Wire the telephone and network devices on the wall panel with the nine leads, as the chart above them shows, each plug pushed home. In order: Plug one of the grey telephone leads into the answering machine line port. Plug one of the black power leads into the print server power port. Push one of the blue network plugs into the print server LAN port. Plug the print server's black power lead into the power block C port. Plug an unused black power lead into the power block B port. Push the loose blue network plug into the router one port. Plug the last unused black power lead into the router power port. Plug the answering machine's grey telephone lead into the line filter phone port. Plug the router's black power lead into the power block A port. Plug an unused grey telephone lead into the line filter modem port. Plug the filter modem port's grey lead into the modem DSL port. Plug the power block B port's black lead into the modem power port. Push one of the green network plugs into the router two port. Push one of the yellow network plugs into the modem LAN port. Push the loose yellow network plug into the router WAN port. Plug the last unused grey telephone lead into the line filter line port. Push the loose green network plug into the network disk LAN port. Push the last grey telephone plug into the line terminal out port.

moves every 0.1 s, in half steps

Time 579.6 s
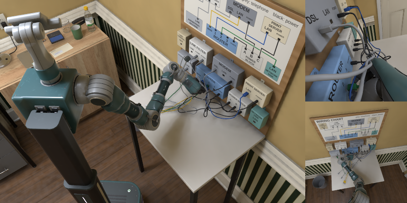C550 R552785514570563534539507408009t515530625i516564626m506544571r490541562l478540556e473765447

R477502492t502495500i499500500m500500503r500500502
R479502492
R486502493t499498500i500499500r500500502l501500502
Rt498500500
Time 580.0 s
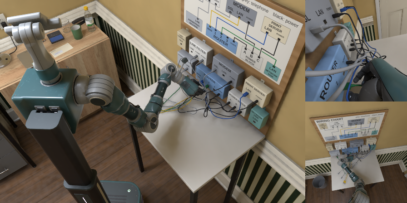C550 R549785512570563534539507408013t518526625i515565626m506544574r490541564l478539558e471766445

Rr500499501
Rt497501500r500499501
Rt498501500
Rt498502500
hold
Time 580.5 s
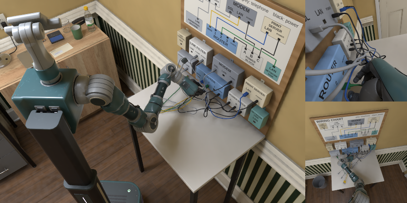C550 R548786512570563534539507408011t515528624i515565626m506544574r490540566l479539559e471766445

R497498501
hold
Rt499500500
hold
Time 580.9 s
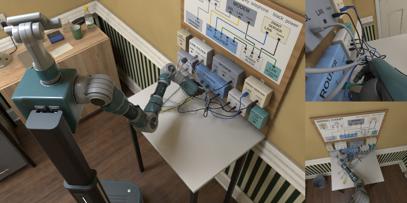C550 R548786513570563534539507408010t515529624i515565626m506544574r490540566l479539559e471766446

hold
R500498496
R502498492t500503500i500496500
Rt501505500i501494500
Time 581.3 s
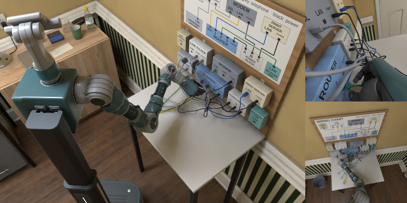C550 R549786512570563534539507408008t514531624i515563626m506544574r490540566l479539559e471766445

R500498496t501505500i501494500
Rt501505500i501493500
Rt500505500i500494500
Rt500505500i501494500
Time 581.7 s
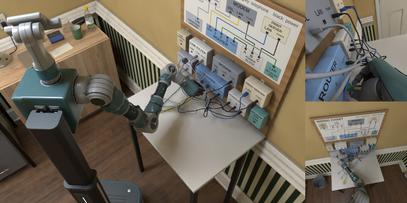C550 R549786512570563534539507408000t515535625i516557626m506544574r490540566l479539559e471766445

Rt500505500i500498499
Rt500506500i500499499
Rt502511497i502486496m500500499r500500499l500500499
Rt503521492i504477491m500500497r500500497l500500497
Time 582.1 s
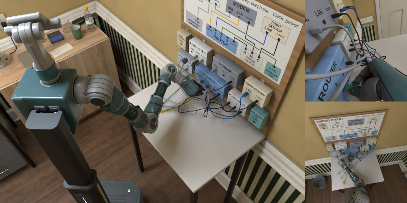C550 R549785512570563534539507408000t514538625i516553626m506544574r490540565l479539559e471766445

Rt504529487i506470486
Rm500500497r500500497
Rm500500497r500500497l501501498
R497498501m500500497l501501498
R498498504m500500497r500500497l501501498
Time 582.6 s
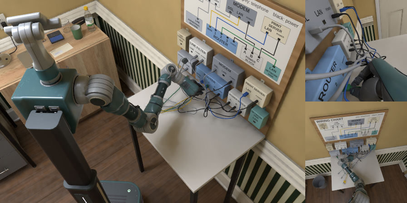C550 R549785512570563534539507408000t513538625i516552626m506544569r490540561l479540555e471766445

R500498504m500500497r500501497l500500498
R504498506
R506498507m500500497r500501497l500500498
hold
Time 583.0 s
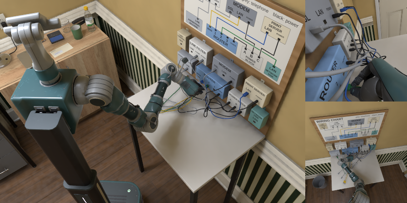C550 R549785512570563534538507408000t512539625i516552626m506544566r490541558l478540553e471766446

Rm500500497r500501498l500501498
Rt508526489i505475488m500501498
Rt508528488i505475487r500501499l500501499
Rt508529488i505474486r500501499
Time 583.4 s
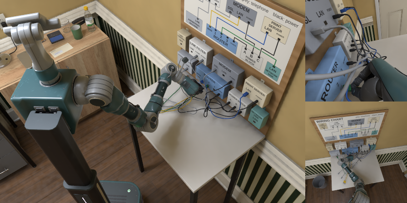C550 R549785512570562534538507408000t509539624i517548625m506545563r490542556l478541551e472766446

R502502505
R507500508
R509500509
hold
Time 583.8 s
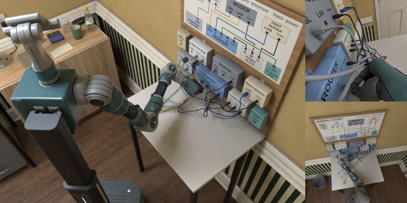C550 R549785512570563534538507408000t509540624i517549625m506545563r490543556l478542551e472766447

hold
R509502513
R513500515
hold
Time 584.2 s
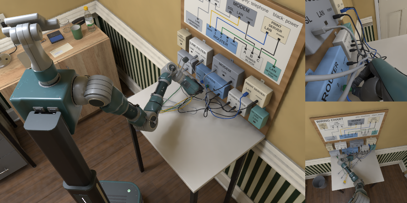C550 R550785512570563533538507408000t509540624i517549625m506545563r490543556l478542551e472765447

hold
R510502516
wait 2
R511502519
R512502521
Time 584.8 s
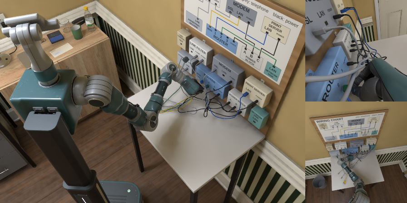C550 R550785512570563533537507407000t509541624i517550625m506545563r490543556l478542551e472765448

R514502522
hold
R513504519
hold
